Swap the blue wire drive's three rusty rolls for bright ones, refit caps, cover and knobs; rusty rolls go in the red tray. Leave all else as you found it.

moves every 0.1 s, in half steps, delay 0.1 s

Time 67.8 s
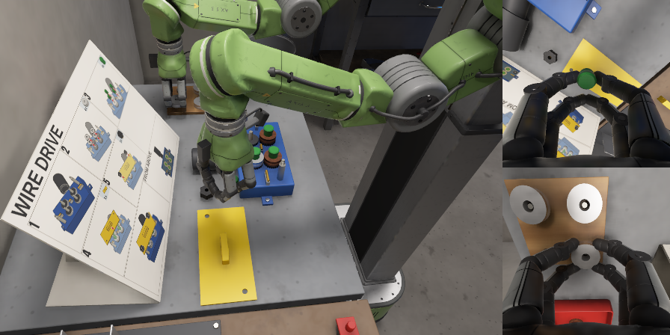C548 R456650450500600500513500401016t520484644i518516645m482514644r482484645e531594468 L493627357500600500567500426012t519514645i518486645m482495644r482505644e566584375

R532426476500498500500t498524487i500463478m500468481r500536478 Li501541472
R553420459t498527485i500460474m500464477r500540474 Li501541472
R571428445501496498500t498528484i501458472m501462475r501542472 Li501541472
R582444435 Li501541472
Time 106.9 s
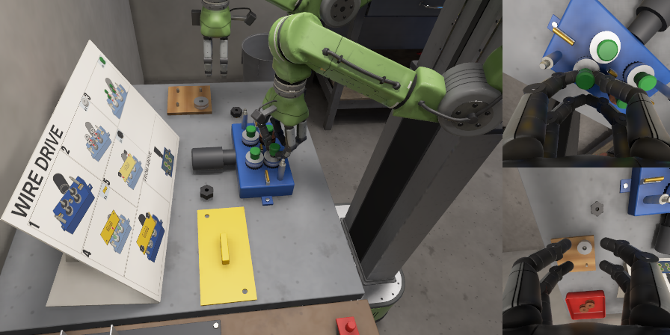C548 R483623452500600500506500400038t518473646i518527647m482527646r482473646e552588472 L522638397500600499433501574012t518513646i518484646m482495643r482505643e595587378

L503506500
hold
hold
L503502500500498500500t500484493i500525488m500519489r500480489
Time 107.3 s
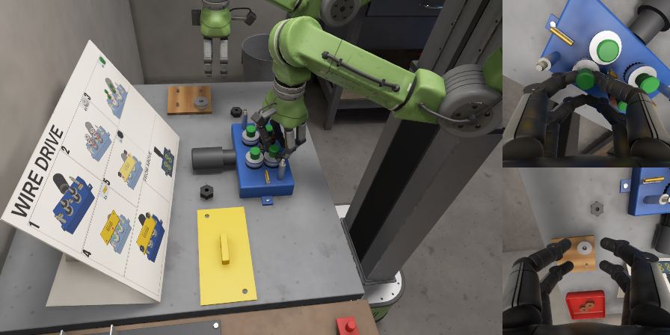C548 R483623452500600500506500400038t518473646i518527647m482527646r482473646e552588472 L522640397500600500433500574012t518513646i518485645m482495643r482505643e595588377

Lt500499500i500501500m500501500r500499500
Lt500501500i500499500m500499500r500501500
L503502500t500501500i500499500m500499500r500501500
Lt500502499i500499499m500499499r500501499
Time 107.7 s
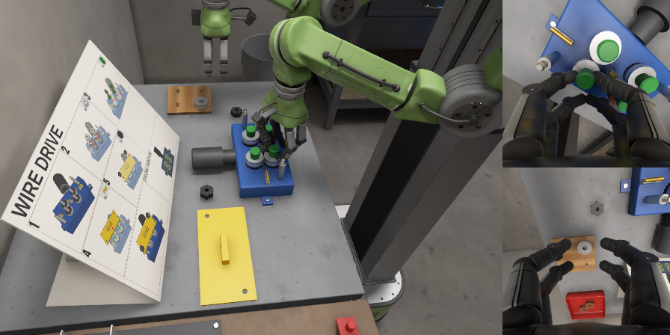C548 R483623452500600500506500400038t518473646i518527647m482527646r482473646e552588472 L522639397500600500433500574015t518514646i518483646m482493644r482506644e595588377

Lt500503500i500498500m500498500r500502500
Lt500510500i500491500m500487501r500513501
L503498500t500512501i500488501m500486502r500515502
L503490500t500513501i500487501m500487502r500513502
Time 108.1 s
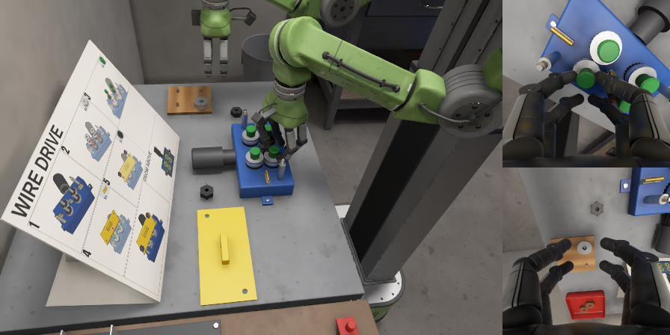C548 R483624452500600500506500400038t518473646i518527647m482527646r482473646e552588472 L522640397500600499433500574025t518521646i518479645m482486645r482513645e595588377

L502478501t500502501i500494501r500507501
L502470501i500502501m500496501r500504501
L503468500t500496500i500505500
L512476489i500505500
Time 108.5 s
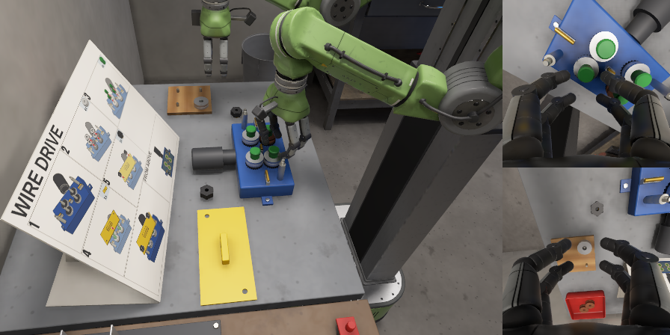C548 R483624452500600500506500400038t518473646i518527647m482527646r482473646e552588472 L522635397500600500433500574038t518526647i518471647m482477646r482523646e595587377

L519488479m500499500
L521498478
L517504483
L511510491
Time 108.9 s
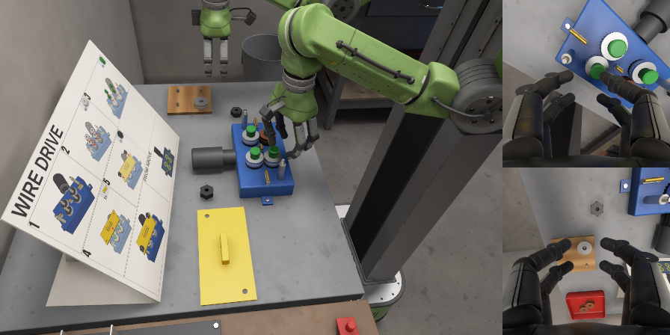C548 R483623452500600500506500400038t518473646i518527647m482527646r482473646e552588472 L525633393500600500433500574033t518524646i518475647m482476646r482524647e599585377

L505514496
L502514501
L503518500
L504524498t500502501
